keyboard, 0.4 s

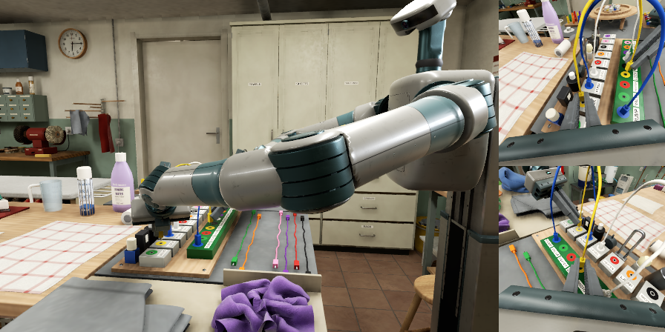R -113 306 966, -61 63 -48, -61 0 79, 12. L -238 307 826, -24 63 74, 95 0 31, 12. Base. Camera 387, 0 16 99, 100 0 0

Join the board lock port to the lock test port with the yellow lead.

R> a1 f12 s2 x12 L> a1 f12 x12
